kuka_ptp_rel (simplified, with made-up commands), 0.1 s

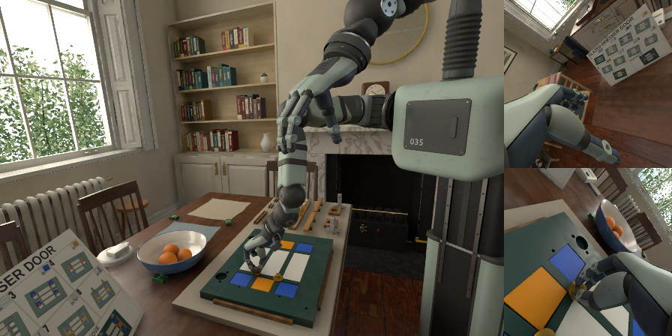R joints 97 7 20 92 45 21 47, 501 -262 63, 1 2 -100, 65 -76 -1, 5, tips 13 30 104, 21 45 105, 4 49 105, -8 36 47. L joints 157 0 30 95 29 -25 3, 554 71 484, 0 0 -100, -100 0 0, 81, tips 13 10 103, 18 -89 104, 3 -89 105, -11 -90 102. Torso joints 824. Base. Camera 802 386 539, -42 -88 -23, -90 44 -6

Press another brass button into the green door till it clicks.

R: PTP_REL {A1 -0.22, A2 -0.06, A3 -0.01, A4 -0.10, A5 -0.01, A6 0.10, A7 0.08}
R: GRIP(0.0)
